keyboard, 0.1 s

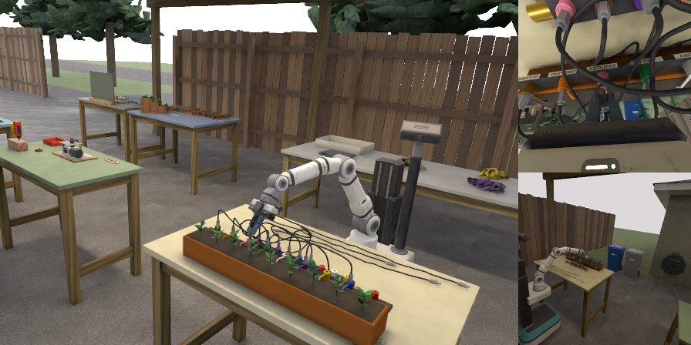R 11 676 1420, -43 77 -46, 73 0 -68, 14. Base. Camera 816, 2 29 96, 100 -6 0

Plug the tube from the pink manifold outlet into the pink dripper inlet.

> f2 x14
